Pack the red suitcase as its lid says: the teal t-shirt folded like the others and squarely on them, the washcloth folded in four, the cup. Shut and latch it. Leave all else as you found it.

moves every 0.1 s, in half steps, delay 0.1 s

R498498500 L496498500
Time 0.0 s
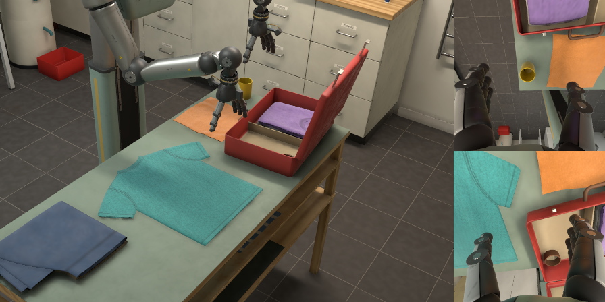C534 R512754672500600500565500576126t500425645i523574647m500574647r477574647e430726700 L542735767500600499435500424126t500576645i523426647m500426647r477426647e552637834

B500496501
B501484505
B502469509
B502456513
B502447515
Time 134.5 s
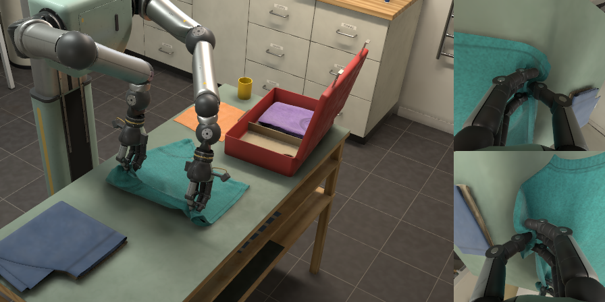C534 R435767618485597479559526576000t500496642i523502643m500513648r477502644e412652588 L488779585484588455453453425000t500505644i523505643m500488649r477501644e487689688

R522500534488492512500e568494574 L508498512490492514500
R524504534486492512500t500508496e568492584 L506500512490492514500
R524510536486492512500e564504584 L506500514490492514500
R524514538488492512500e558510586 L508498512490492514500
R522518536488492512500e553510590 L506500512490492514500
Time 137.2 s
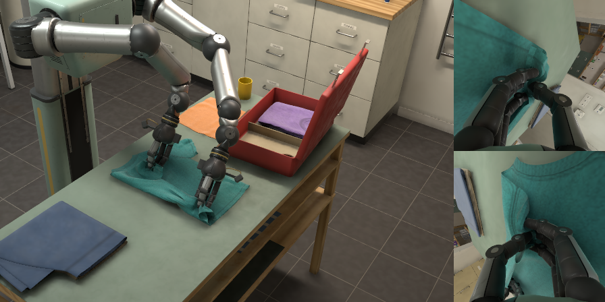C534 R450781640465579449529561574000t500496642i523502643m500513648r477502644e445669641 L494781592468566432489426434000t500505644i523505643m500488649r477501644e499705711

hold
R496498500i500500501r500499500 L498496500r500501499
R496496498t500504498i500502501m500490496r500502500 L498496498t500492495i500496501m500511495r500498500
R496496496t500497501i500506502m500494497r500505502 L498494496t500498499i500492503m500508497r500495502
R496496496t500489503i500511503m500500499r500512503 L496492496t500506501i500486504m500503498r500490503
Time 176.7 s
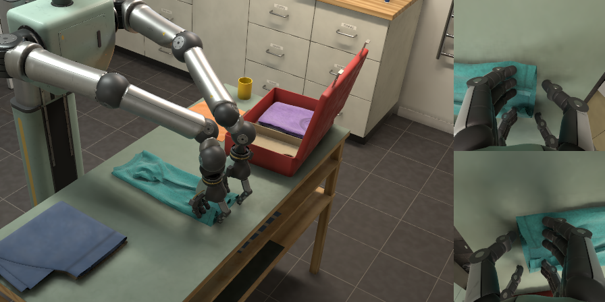C534 R502784583503599512418496556043t500469645i523530647m500530647r477530647e427689602 L517784606489599493582505443043t500531645i523471647m500470646r477470647e476686670

R492504500504500496500 L496502504496500502500e502514502
R494504500504500498500 L494504504496500502500e498522500
R494508500504500498500 L494508506e498522496
R494510502m500501500 L498508506498498502500
R494510502 L496508504
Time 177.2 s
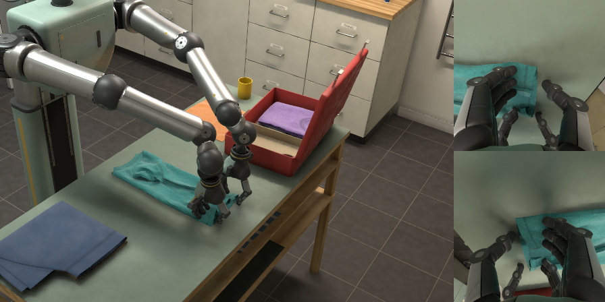C534 R502784583505599515417496556043t500469645i523529646m500529646r477530647e426690600 L517785606488599490582504443043t500531645i523471646m500471646r477470647e477687671

Rt500501500i500499501m500499500r500498500 Lt500498500i500501501m500501501r500502500
R494510502t500502500 Lt500497499m500501500
R492510504t500507499i500497500m500497500r500496499 L494506506t500493498i500502500m500502500r500503499
R492510504t500512497i500495499m500494499r500494498 L492508506t500488497i500505499m500505499r500506499
R492510504t500513497i500494499m500494499r500493498 L492508506t500488497i500505499m500505499r500506499
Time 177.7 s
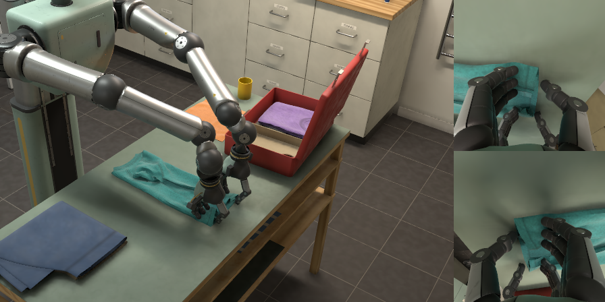C534 R501784583505599515417496556038t500472644i523527646m500527646r477527646e426689599 L516785607487599490582505443036t500527644i523474646m500473646r477473646e477687671

R492508504t500515496i500492499m500492499r500492499 Lt500501501i500501501m500501501r500501500
R492508502t500512497i500492500m500492499r500493499 L494504504t500502502i500501502m500502501r500503501
R492508502t500509497i500492499m500492499r500493499 L494504504i500501502m500502501
R494508502t500507498i500493499m500493499r500494499 L494506506t500498501i500502502m500503501r500504501
R494508504t500505499i500494500m500493500r500494500 L494506506i500502501m500503501r500503500
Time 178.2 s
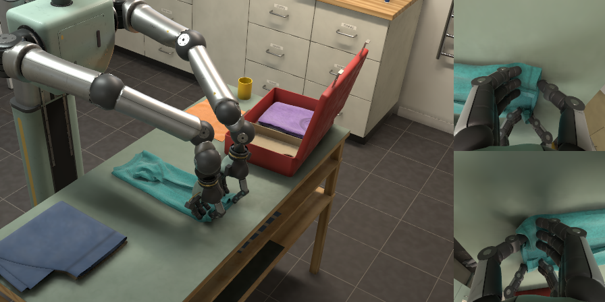C534 R500785584505599515417495556011t500489640i523517644m500517644r477516644e425688597 L515785608487599490582505443027t500523645i523479645m500479646r477478647e479686673

R494506504t500504500 L494506504t500496499i500500501m500500501
R492506504t500504500i500495501m500495500r500496500 L494508504t500489496i500503499m500504499r500506498e498514500
R492508504t500505499i500495500m500495499r500496499 L494508506t500483494i500506499m500507498r500509497e498518502
R492508504t500505499i500496500m500495500r500496499 L492506506i500506499r500509497e500512504
Rt500506498i500496500m500494499r500496499 L494506506t500489496i500505499m500506499e504506502
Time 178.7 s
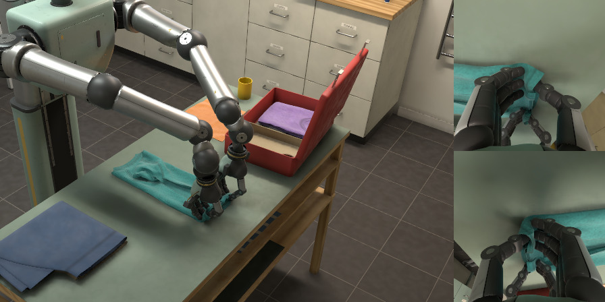C534 R499785585505599515417496556003t500492640i523511643m500513644r477511644e424686595 L514785608487599490582505443010t500512641i523485644m500485645r477486645e480686674

R492508504 Lt500493498i500505500m500505499r500505499e502502502
Rt500506498r500497500 L494504504m500505499r500504500
R492508504i500498501m500494500r500497500 L494504506t500495499i500503500
R490508506t500507498 L494504506t500495498i500503500m500506499r500503500
R490508506i500498500m500494499r500497499 L494504506t500494498i500503500r500503499
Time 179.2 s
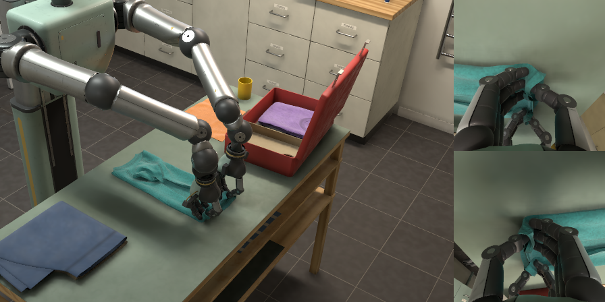C534 R498784585506599515417496556002t500492641i523508644m500511644r477508644e423685593 L513785609488599490582505443002t500506640i523490643m500487644r477492644e482685676

R490508506t500509497i500498500m500494499r500497499 L492504506m500506499
Rt500509496i500498500r500497499 Lt500493498m500506499r500503500
Rm500493498r500497499 Lt500493497i500502500m500507499
R492510504t500509496i500498500r500497499 Lr500503500
Lt500492497i500502500m500508498r500503499
Li500502500
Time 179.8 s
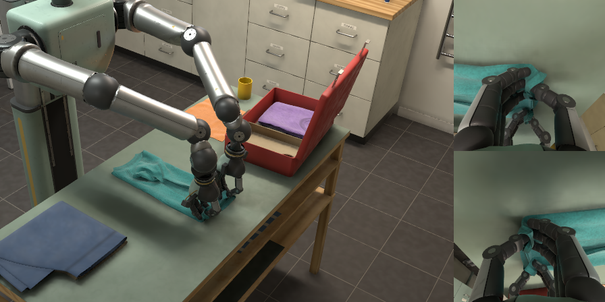C534 R498784585506599515417496556001t500492642i523505644m500511645r477506644e423684592 L513785609488599490582504443001t500506642i523494644m500488646r477495644e483684677

Rt500510496 Lt500491496
Li500502500m500509498r500503499
Rm500492498r500497499
R492508504 Lt500491496
R492504504500500500500 L494500504m500509497
R492496504498500498500 L494492506498500498500i500502499
R490486506496500496500t500510495i500498499 L492484506496500494500t500490496
R488476508496502494500m500491497r500497499 L492474508496500492500m500510497
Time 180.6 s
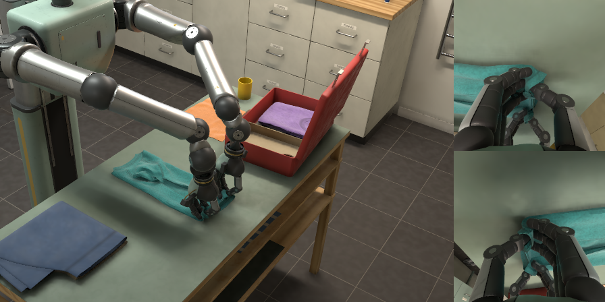C534 R497783586507599514417498556001t500494642i523504644m500512646r477506644e421682588 L512783610489599488582502443000t500505642i523496643m500487646r477497643e485682680

R488468508496502492500m500490497 L488466508494500492500r500502500
R486466508496500492500i500499500 L488464508494500492500i500501500m500511496
R484466508494500494500t500509496e480480474 L486464510494498492500t500491495i500502500m500512496r500502500
R484464510494500494500r500497499 L484466512494498494500t500490495r500502499
R484466512496500492500i500499500 L484468512496500494500r500502499
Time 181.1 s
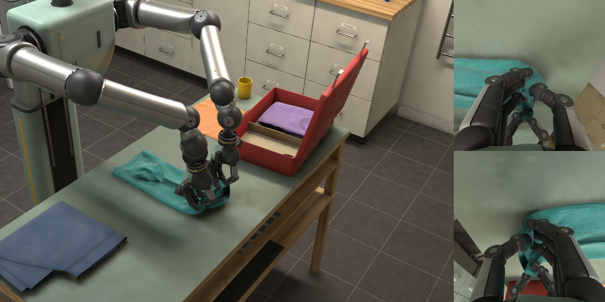C534 R494774588514599509418507557000t500494642i523503643m500512647r477505644e413674579 L509774612497598483583493444000t500504642i523497643m500487647r477498644e491673690

R484470512496500492500 L484470512496500494500
R484474510496502494500t500510495m500489496r500497499 L484474510496500494500i500501500m500513496
R486480508 L488478510496500496500r500502500
R492488504498500498500 L492488506
R496496502 Lt500490495
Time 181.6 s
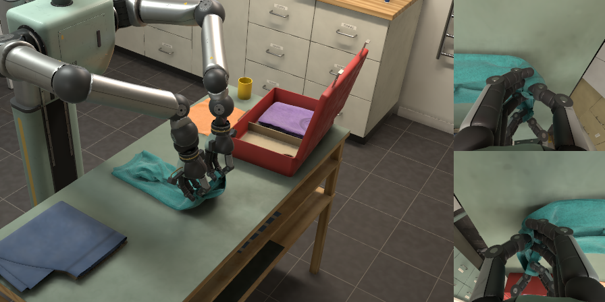C534 R491768590519598506419513557000t500495642i523503643m500512647r477504644e408669574 L506768614501598480582488444000t500504642i523498643m500486648r477499644e493668696

Ri500499500 Li500501500
Lm500514495r500502499
hold
Rm500488496
R500498502 L498498504
R502500502r500497499
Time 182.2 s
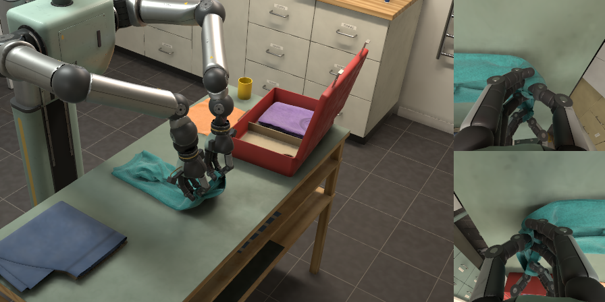C534 R491768590519598506419513557000t500495642i523502644m500512647r477504644e408669574 L506768614501598480582488444000t500504642i523499643m500486648r477500643e493668696

hold
hold
hold
R490488506500500498500 L492488506500498496500
R484476510498500496500 L484478512498498494500
R478468514496500494500 L478468516496500494500
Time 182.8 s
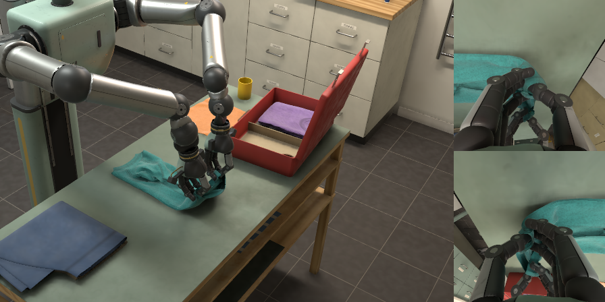C534 R490767591520598505419513557000t500495642i523502644m500512647r477503644e407668573 L506767614503598480582486445000t500504642i523499643m500486648r477500643e494666698

R474464518494502494500 L474466520496500494500
R470462520494502492500 L470462522494500492500
R466462522494500492500 L464464524494500492500
R460466526494500492500 L462466526494498492500
R458470528494500490500 L458470528494498492500
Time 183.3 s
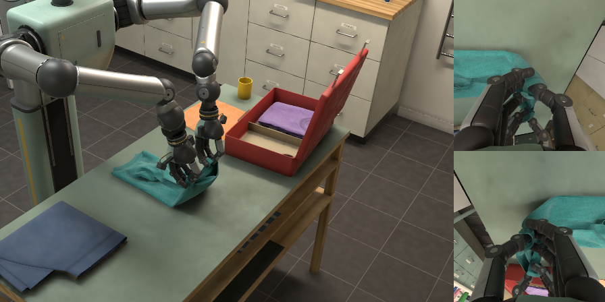C534 R484759595526597501420521557000t500495642i523502644m500512647r477503644e400663569 L499759619509596475581479446000t500504642i523499643m500486648r477500643e495661706

R456474530494500490500 L454472530494500490500
R452476532494502490500 L452476534494500490500
R450478534494502490500e480480494 L452480534492498490500
R452482534492500490500 L452484534492498490500
R456486532494500492500 L454486532494500492500e494480508
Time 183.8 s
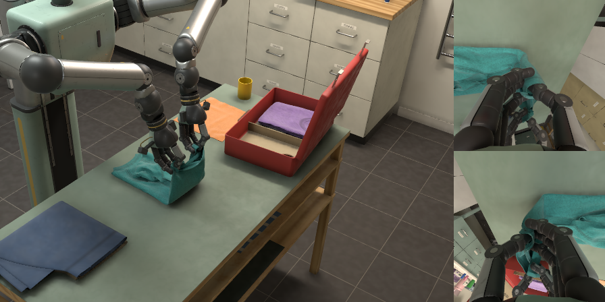C534 R472752603535593495424532556000t500495642i523502643m500512647r477503644e393657565 L487752627518593469579468449000t500504642i523499643m500486648r477500643e496656714

R458490528494500492500 L458488530496500492500e494482502
R462492524496502494500 L462492526496500494500
R470494520496502496500 L470496520496500494500
R484498512498500498500 L484498512
R494498506
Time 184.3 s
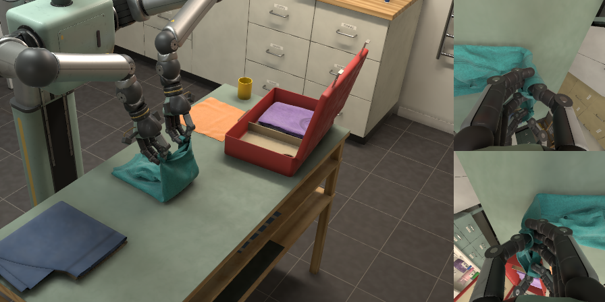C534 R461749611542590489427540555000t500495642i523502643m500512647r477503644e391654565 L476749635525590464577459451000t500504642i523499643m500486648r477500643e495652715

R498498502500500500500
hold
hold
hold
R500500500 L498498500 B499500500
R504500498 L502498498 B497500500
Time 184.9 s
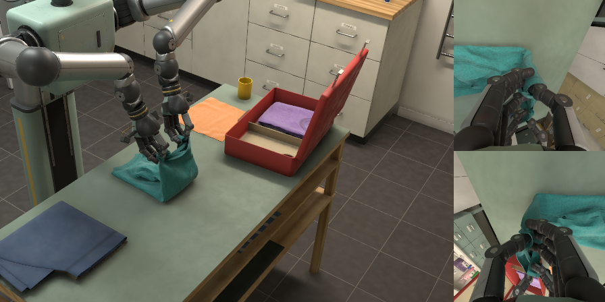C534 R461749611542590489427540555000t500495642i523502643m500512647r477503644e391654565 L476749635525590464577459451000t500504642i523499643m500486648r477500643e495652715

R506498496 L506498496 B496500500
R506498496 L508498496 B494500500
R510498494 L510500494 B493500500
R512498492 L510500492 B491500500
R514498490 L514498490 B490499500
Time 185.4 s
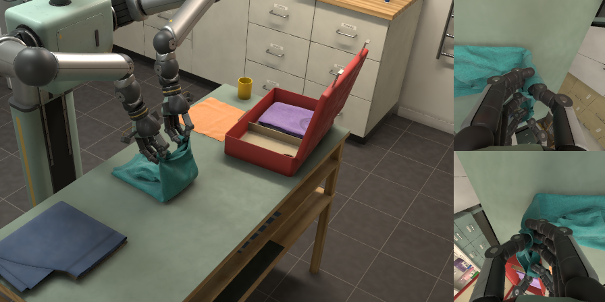C534 R461749611542590489427540555000t500495642i523502643m500512647r477503644e388655567 L477749635525590464577459451000t500504642i523499643m500486648r477500643e492653717

R516500488 L516498490 B489499500
R518498488500500498500 L518498488 B488500500
R520498486 L520498486 B486500499
R522498488 L522498486 B486500499
R522498488 L522498486 B485499500
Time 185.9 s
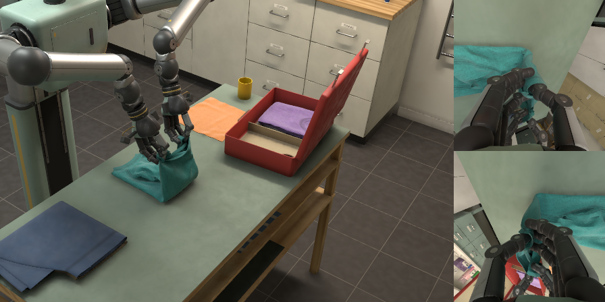C534 R461750610542590489427541555000t500495642i523502643m500512647r477503644e383656571 L476749634525590464577459450000t500504642i523499643m500486648r477500643e487654721

R524500486e508500506 L524498484e498500494 B485499500
R524500484 L524498484 B484500500
R524496482 L524496482 B484500500
R526498484 L526498484 B483499500
R526498484 L524498484 B483499500
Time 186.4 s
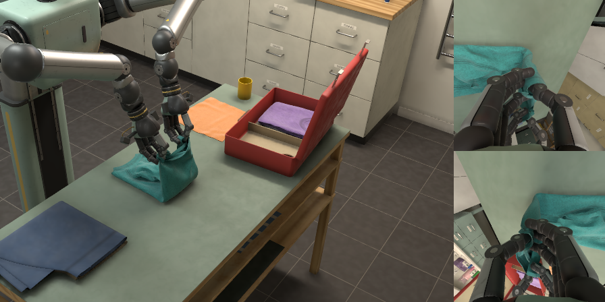C534 R461749611542590489427541555000t500495642i523502643m500512647r477503644e377657576 L476749634525590464577459450000t500504642i523499643m500486648r477500643e479655724

R524498482 L524500484 B483500500
R524498484 L524500484 B484500500
R524500486 L524498484 B485500500
R524500486 L524498484 B485499500
R524500484 L524498484 B485499499
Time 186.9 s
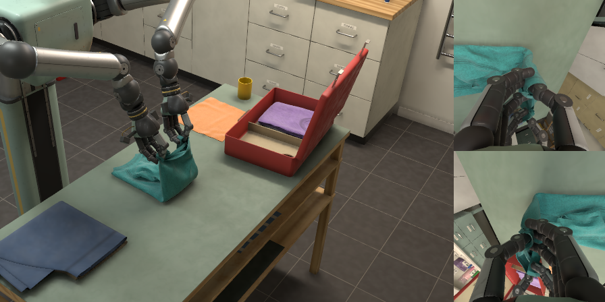C534 R461750611542590489427541555000t500495642i523502643m500512647r477503644e372658582 L476749635525590465577460450000t500504642i523499643m500486648r477500643e472657727

R520498486 L520498486 B486500499
R516496488 L516498488 B488500500
R518498490 L518498492 B488500500
R516498490 L518498492 B489500500
R512498492 L512498490 B491500500
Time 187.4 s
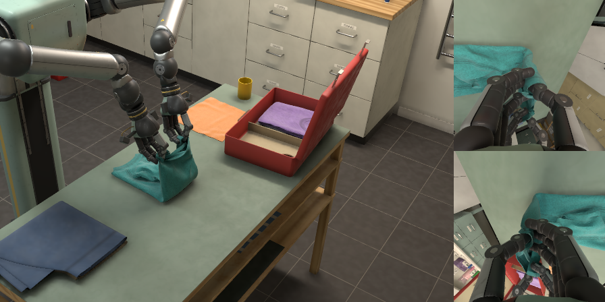C534 R461750611542590489427541555000t500495642i523502643m500512647r477503644e368659587 L476749635525590465577460450000t500504642i523499643m500486648r477500643e467658729

R510498494 L510498492 B493499500
R508500494 L508500494 B494499500
R506500494 L506498494 B495500500
R504498498 L502498498 B496500500
L502498500
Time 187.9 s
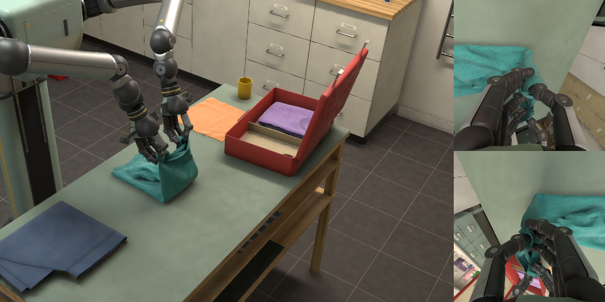C534 R461750610542590489427541555000t500495642i523502643m500512647r477503644e367660589 L476750634525590465577460450000t500504642i523499643m500486648r477500643e464658729

hold
R500498500
hold
hold
hold
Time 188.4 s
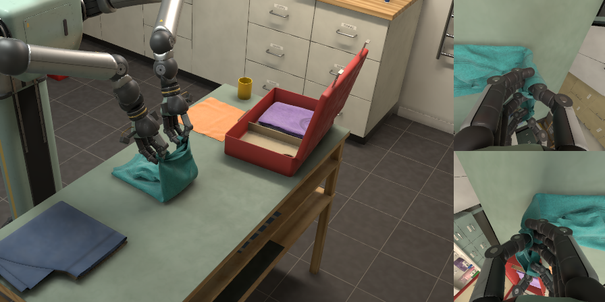C534 R461750611542590489427541555000t500495642i523502643m500512647r477503644e367660589 L476750634525590464577460450000t500504642i523499643m500486648r477500643e464658729

R490498508498500498500 L490498508498500498500
R480500514498500496500 L480500514496500496500
R474500518496500494500 L474500518496500494500
R470502518496500494500 L470502520496498494500
R466506522496500492500 L468506522496498492500
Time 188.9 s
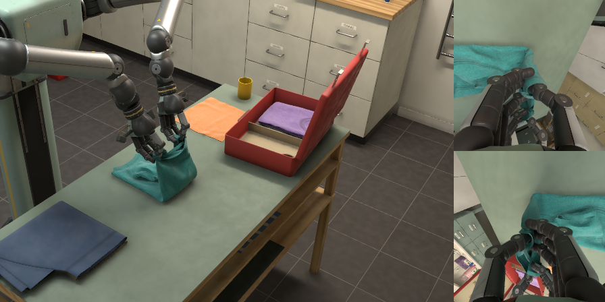C534 R458750613545589488428544554000t500495642i523502643m500512647r477503644e365660588 L473750637527589463576456451000t500504642i523499643m500486648r477500643e464658731

R464508524494500492500 L466510524494500492500
R462510526494500492500 L462512526494500492500
R462514526494502490500 L460514528492498490500
R460518528492502490500 L460516528492498488500
R458520528492500488500e508506504 L460520528492498488500e500508490
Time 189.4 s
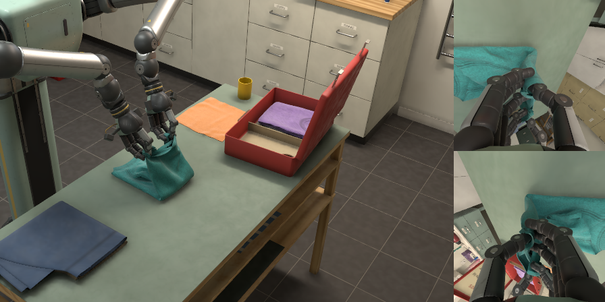C534 R447753620552583482433553552000t500495642i523502643m500512647r477503644e362661586 L463753644536583457572447456000t500504642i523499643m500486648r477500643e465660734

R458526528492500488500e512512504 L458528528492500488500e500514486
R458532528490502488500e520524506 L458534530492500488500e500522478
R460540528490502486500e526532510 L460540528492498488500e498530468
R462544528492500486500i500499500 L462544526490498488500e496536460
R468542522492500488500 L468542522492498488500e494540458
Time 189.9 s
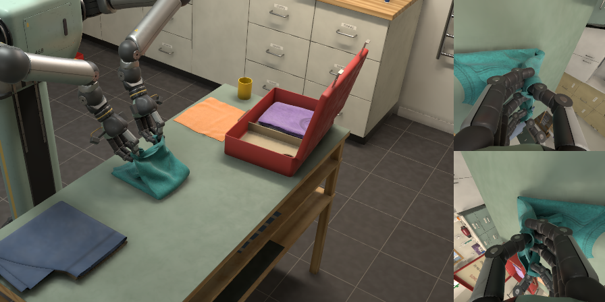C534 R437762627562575475441565548000t500495642i523502643m500512647r477503643e368667588 L452762651545575452566436461000t500504642i523499643m500486648r477500643e465666727

R474536518492502490500 L472538518492498488500t500490495e492544460
R476534518492502490500 L476536516492500490500e494542462
R480532514494500490500 L480532514494500490500
R484528512494500492500r500498500 L484526512494498492500i500501500
R486524508494502492500 L486524508496498492500
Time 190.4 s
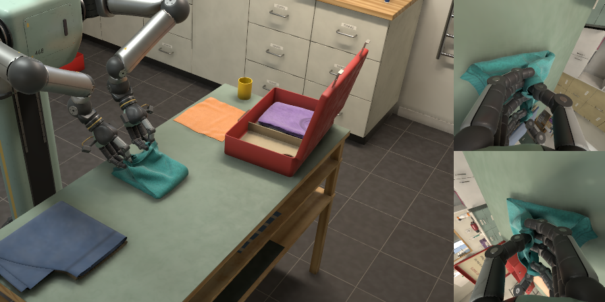C534 R431771631568568471447572544000t500495642i523501644m500512647r477503643e375676593 L447771655551568447560428466000t500504642i523499643m500486648r477500643e463675718

R488520508496500494500 L488522506496500494500
R492516508498500496500t500510495 L490516506496500496500t500489495
Rr500498499 L494508504
R498502504498500498500 Lm500515495
R498498502m500487496 Lt500489494r500502500
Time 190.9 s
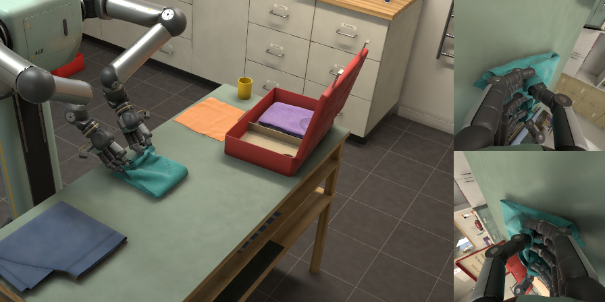C534 R429777632570563468450576542000t500495642i523501644m500512647r477502644e378684596 L445777656555563445557424469000t500503643i523500643m500486648r477500643e461683713

Rr500498499 Li500501500
Lm500516494
Lt500489494
L496496502r500502499
L494496502
hold
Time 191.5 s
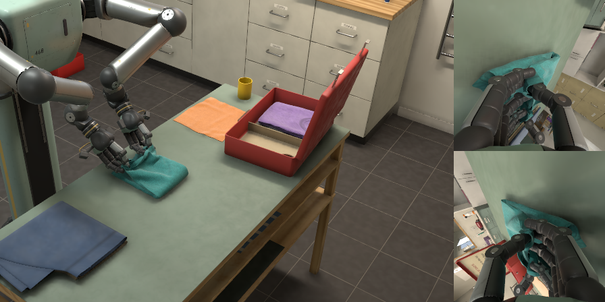C534 R429777632571563468451576541000t500495642i523501644m500512648r477502644e378684596 L445777656555564445557424469000t500503643i523501643m500486648r477502643e461684713

hold
Rr500498499
hold
R496500506 L494500502
R492504508 L492504504
R490506510 L490508506
R490506508 L490508506
